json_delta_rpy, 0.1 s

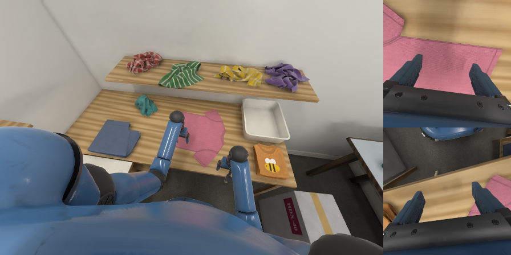R 370 -124 862, 0 0 -100, 0 100 0, 94. L 500 195 862, 0 0 -100, 7 100 0, 94. Base. Camera 100 16 1610, 56 14 -82, 24 -97 0

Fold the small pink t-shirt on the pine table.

{"left": {"position": {"x": -4.4, "y": -7.3, "z": 0.0}, "rotation": {"roll": 0.0, "pitch": -0.1, "yaw": -0.5}}, "base": {"forward": 6.4, "left": 4.5, "turn_left": 0.4}}
